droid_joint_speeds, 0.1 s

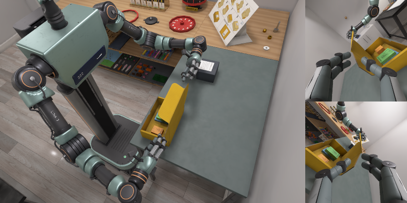R joints 32 17 68 100 -103 -42, 552 -145 1036, -9 99 -11, 62 14 77, 24, tips 0 -21 145, 12 21 147, -12 20 146. L joints 18 32 82 114 -90 -40, 521 214 1037, 10 -99 -11, -64 3 -77, 24, tips 0 21 145, 12 -20 146, -12 -20 146. Torso joints 732. Base. Camera 768 -406 1764, -37 46 -81, 87 49 -11

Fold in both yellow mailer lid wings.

[0.15, 0.01, -0.37, -0.10, -0.12, 0.79, 0.81, 0.000, 0.000, 0.000, 0.000, 0.000, 0.000, 0.000, 0.000, 0.000, 0.10, -0.01, -0.28, -0.08, -0.16, 0.80, 0.81, 0.000, 0.000, 0.000, 0.000, 0.000, 0.000, 0.000, 0.000, 0.000, 0.000, 0.000, 0.000, 0.00]
